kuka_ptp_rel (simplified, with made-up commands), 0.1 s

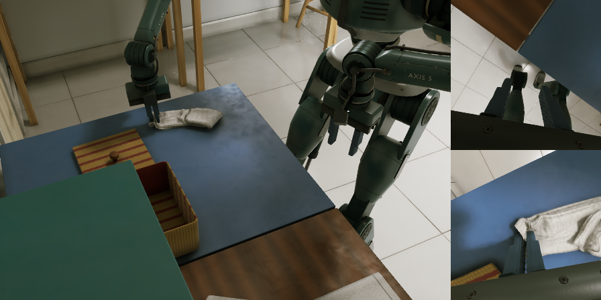R joints 79 54 -109 82 -89 64 -33, 471 -350 15, -5 3 -100, -87 49 6, 5. L joints 96 52 -104 129 88 -79 81, 341 170 170, 0 -3 -100, 7 -100 3, 41. Torso joints 394. Base. Camera 1057 572 865, -50 -54 -67, -72 69 -1

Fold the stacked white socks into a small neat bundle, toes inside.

R: PTP_REL {A1 0.00, A2 -0.05, A3 0.01, A4 0.08, A5 -0.05, A6 0.01, A7 0.15}
R: GRIP(4.5)
